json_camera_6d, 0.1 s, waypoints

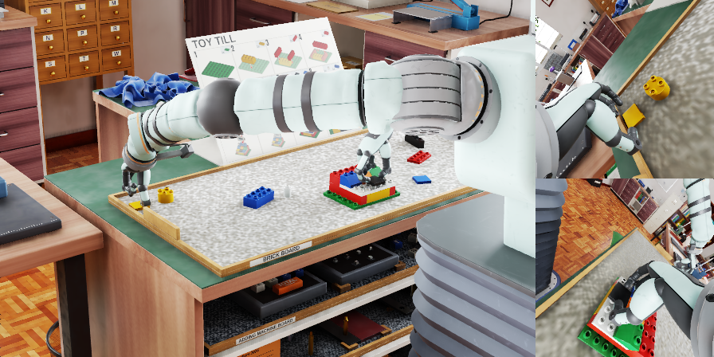R 212 6 1792, 5 95 30, -79 22 -57, 17, tips 14 18 91, 14 58 92, 5 38 53. L -257 46 1761, 0 93 37, 54 31 -78, 29, tips 12 -11 91, 13 -68 91, 5 -36 62. Camera 723, 1 -93 -37
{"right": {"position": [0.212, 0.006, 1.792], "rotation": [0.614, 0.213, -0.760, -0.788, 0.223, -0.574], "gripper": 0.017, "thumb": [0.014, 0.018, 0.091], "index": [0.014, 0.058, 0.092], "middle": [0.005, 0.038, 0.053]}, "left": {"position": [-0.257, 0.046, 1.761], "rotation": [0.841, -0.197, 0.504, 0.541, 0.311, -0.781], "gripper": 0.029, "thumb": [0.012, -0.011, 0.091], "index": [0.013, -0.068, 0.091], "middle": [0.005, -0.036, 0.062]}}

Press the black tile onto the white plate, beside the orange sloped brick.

{"right": {"position": [0.212, 0.007, 1.793], "rotation": [0.605, 0.215, -0.766, -0.795, 0.220, -0.566], "gripper": 0.001, "thumb": [0.015, 0.021, 0.089], "index": [0.015, 0.052, 0.089], "middle": [0.005, 0.038, 0.053]}, "left": {"position": [-0.258, 0.046, 1.761], "rotation": [0.842, -0.193, 0.504, 0.540, 0.314, -0.781], "gripper": 0.029, "thumb": [0.013, -0.011, 0.091], "index": [0.012, -0.068, 0.092], "middle": [0.005, -0.037, 0.062]}}
